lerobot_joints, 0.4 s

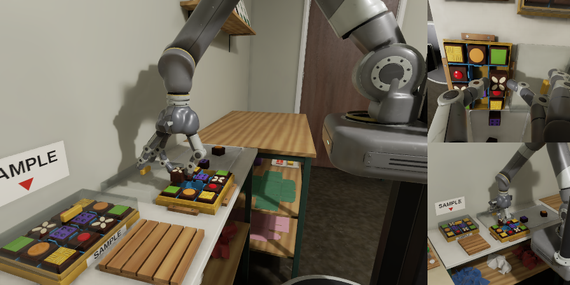R joints 5 30 19 116 -27 40 13, 540 90 80, 4 0 -100, 100 2 4, 34, tips 0 -30 176, 30 106 171, 0 27 177, -30 106 171. Torso joints 706. Camera 241 657 336, 31 -91 -28, -95 -32 0
{"j1.pos": 5.0, "j2.pos": 29.5, "j3.pos": 18.5, "j4.pos": 116.4, "j5.pos": -26.8, "j6.pos": 39.9, "j7.pos": 13.1, "grip.pos": 22, "thumb_x.pos": 0.0, "thumb_y.pos": -30.4, "thumb_z.pos": 175.5, "index_x.pos": 30.3, "index_y.pos": 106.0, "index_z.pos": 170.8, "middle_x.pos": 0.0, "middle_y.pos": 26.9, "middle_z.pos": 177.3, "ring_x.pos": -30.3, "ring_y.pos": 106.4, "ring_z.pos": 170.5, "t1.pos": 706.3}

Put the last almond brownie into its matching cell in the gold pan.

{"j1.pos": 4.8, "j2.pos": 30.2, "j3.pos": 18.2, "j4.pos": 116.4, "j5.pos": -26.8, "j6.pos": 39.1, "j7.pos": 13.7, "grip.pos": 12, "thumb_x.pos": 0.0, "thumb_y.pos": -27.2, "thumb_z.pos": 174.8, "index_x.pos": 30.3, "index_y.pos": 105.6, "index_z.pos": 171.0, "middle_x.pos": 0.0, "middle_y.pos": 22.2, "middle_z.pos": 176.0, "ring_x.pos": -30.3, "ring_y.pos": 106.6, "ring_z.pos": 169.9, "t1.pos": 706.2}
